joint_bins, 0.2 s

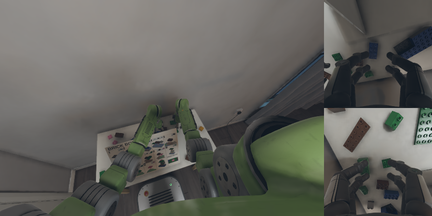R joints 10 -4 45 44 148 102 -32, 501 -275 70, 0 0 -100, -98 19 0, 44, tips 18 -30 146, 18 30 147, -18 30 146, -18 -30 147. L joints -36 19 17 55 143 111 74, 481 -87 101, 0 1 -100, 26 97 1, 39, tips 18 27 147, 18 -28 147, -18 -27 147, -18 27 147. Torso joints 830. Base. Camera 104 -23 907, 57 -17 -81, -29 -96 0

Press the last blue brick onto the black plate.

128 128 128 128 128 128 128 89 128 128 128 128 128 128 128 128 128 128 128 128 123 138 118 117 136 113 131 79 128 128 128 128 128 128 128 128 128 128 128 128 128 128 128 128
